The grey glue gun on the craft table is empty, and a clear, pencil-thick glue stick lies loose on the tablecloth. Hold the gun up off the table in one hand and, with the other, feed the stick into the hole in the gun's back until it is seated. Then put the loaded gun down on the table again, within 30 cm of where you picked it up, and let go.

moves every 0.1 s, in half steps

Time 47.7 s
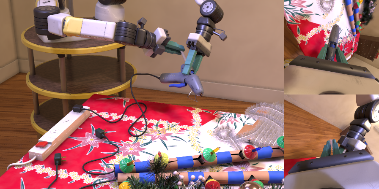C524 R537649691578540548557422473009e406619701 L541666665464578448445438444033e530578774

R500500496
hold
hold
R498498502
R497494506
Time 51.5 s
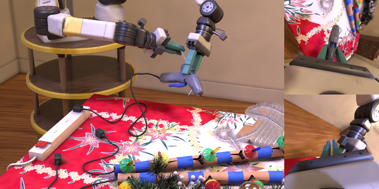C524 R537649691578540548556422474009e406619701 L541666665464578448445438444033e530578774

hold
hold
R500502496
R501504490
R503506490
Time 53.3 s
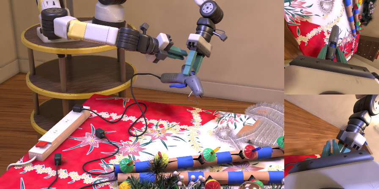C524 R539652686578540549557422473009e413621702 L541666665465578448445438444033e530578774

R496500498
R494498505
R495496509
R495494509
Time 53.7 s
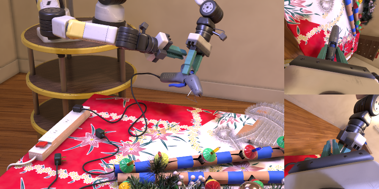C524 R538651687578540548556422473009e411621702 L541666665464577448445437445033e530578775

R495494507
hold
hold
R498498504500500500519
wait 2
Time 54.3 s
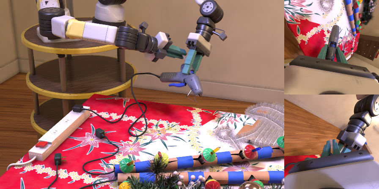C524 R538651687578540548556422473009e410621701 L541666666464577448445437445033e530578775

hold
hold
hold
R494496501500500500504
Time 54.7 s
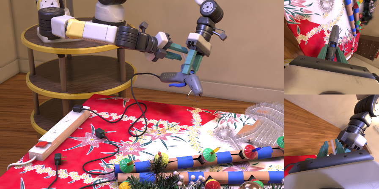C524 R538651687578540548556422474033e410621701 L541666665464578448445438444033e530578774

R477486490
R456476478500500500507
R437464468
R426456462500500500506e459488494
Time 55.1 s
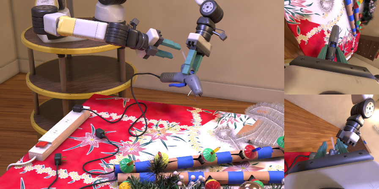C524 R528645681578540548556422473046e404618700 L541666665464578448445437444033e530578774

R420452461 L494502501502504496500
R420452461500500500506 L490506499501510490500
R420450461 L484512495503516484500
R422450463500498500506 L482516496504520482500
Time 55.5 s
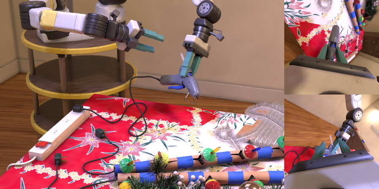C524 R511635672578540547556422473058e393613700 L538668665466582453435444449033e528578772

R424452463 L479520494504522480500
R428456464 L479520494504524478500
R443466473 L479520494504524478500
R463476485 L479518494504524478500
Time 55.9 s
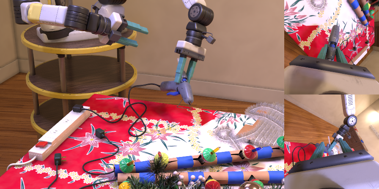C524 R497627665578540548556422474057e388608700 L534673663473588462418458461033e523579766

R481488494 L481518494504524478500
R494494499500500500503 L481518494504524478500
L481520494504522478500
L483520493504522478500
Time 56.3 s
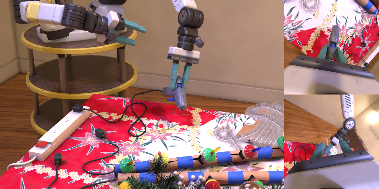C524 R496626664578540548557422474057e387608700 L530678661482593469407474475033e516579760

L483522493504520480500
R498500504 L486526495502518482500
L488534497501514488500
L494542501501508492500
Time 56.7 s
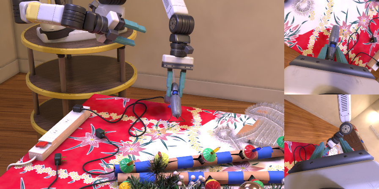C524 R496626664578540548557422474060e387608700 L528686659490596472402486487033e511581755

L496536500
L498522502
L500510504
hold
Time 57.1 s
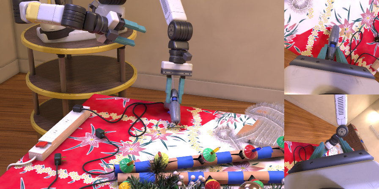C524 R496626664578540548557422474060e387608700 L527691659491596472402487487033e511584754

L500496502
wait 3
R500498504
R501498506 L500496504
hold
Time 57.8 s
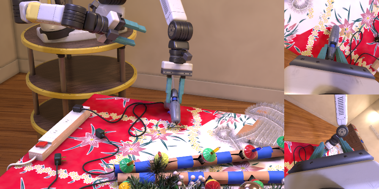C524 R496626665578540548557422474060e387608700 L528690659491596473402487487033e511584754

hold
L500498502
hold
hold
L500500504
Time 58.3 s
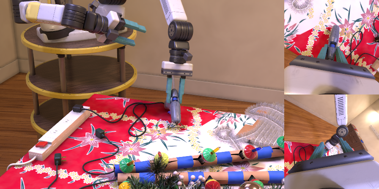C524 R496626665578540548557422474060e387608700 L528691659491596473402487487033e511584754

L500502504
hold
hold
L498502502500500500529
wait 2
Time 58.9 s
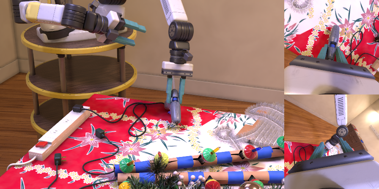C524 R496626665578540548557422474060e387608700 L528691659490596472402486487033e511585754

hold
hold
hold
L501482506500500498504
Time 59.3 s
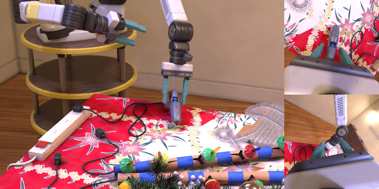C524 R496626665578540548557422474060e387608700 L528691659490596473402486487062e511585754

L503458514
L506432520500500500506
L508412525
L508398527500500500506
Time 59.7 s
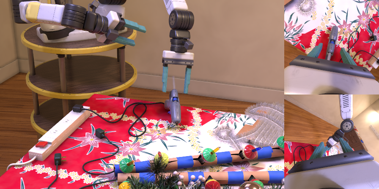C524 R496626665578540548557422474060e387608700 L529678663491596472402487487072e511575759

L507396528
L504412522
L503436516
L503460510
